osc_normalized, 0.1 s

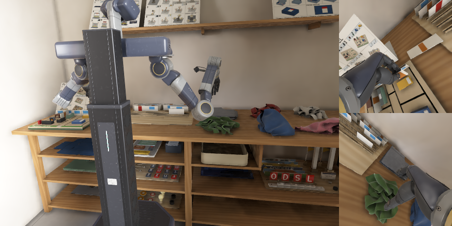R 352 -462 223, 0 0 -100, 100 0 0, 96, tips 15 -12 123, 21 106 124, 4 106 125, -13 107 122, -28 104 102. L 499 453 149, -17 0 -99, -99 -1 17, 1, tips 14 -39 125, 23 -55 126, 6 -55 125, -10 -43 56, -22 -41 51. Base. Camera -1003 -441 477, 95 17 -26, 17 -98 -3

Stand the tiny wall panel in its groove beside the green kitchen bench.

[0.000, 0.000, 0.000, 0.000, 0.000, 0.000, -1.00, 0.000, 0.000, 0.000, 0.000, 0.000, 0.000, 0.000, 0.000, 0.000, 0.000, 0.000, 0.000, 0.000, 0.000, 0.000, -0.036, 0.143, -0.002, -0.002, 0.024, 0.007, 1.00, 0.000, 0.000, 0.000, 0.000, 0.000, 0.000, 0.000, 0.000, 0.000, 0.000, 0.000, 0.000, 0.000, 0.000, 0.000, 0.000, 0.000, 0.000]
